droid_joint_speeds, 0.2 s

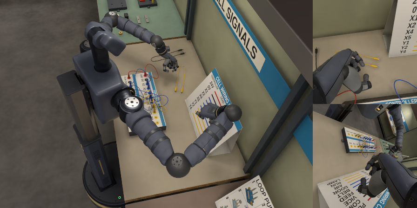R joints 83 89 -71 102 -48 94 81, 387 -391 290, 24 12 -96, -40 92 1, 13, tips 18 27 107, 18 67 107, 7 43 74, -10 40 66, -22 39 60. L joints 84 49 -98 109 -104 50 -111, 504 96 134, -32 -41 -86, -95 12 29, 13, tips 17 -27 106, 17 -66 108, 7 -44 74, -10 -40 66, -21 -39 60. Torso joints 748. Base. Camera -223 -896 1385, 33 52 -79, 85 -52 1

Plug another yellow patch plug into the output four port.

[0.00, 0.00, 0.00, 0.00, 0.00, 0.00, 0.00, 0.86, 0.000, 0.000, 0.000, 0.000, 0.000, 0.000, 0.000, 0.000, 0.000, 0.000, 0.000, 0.000, 0.000, 0.000, 0.000, -0.33, -0.08, -0.03, -0.26, -0.15, -0.81, -1.03, 0.86, 0.000, 0.000, 0.000, 0.000, 0.000, 0.000, 0.000, 0.000, 0.000, 0.000, 0.000, 0.000, 0.000, 0.000, 0.000, 0.001, 0.000, 0.000, 0.00]
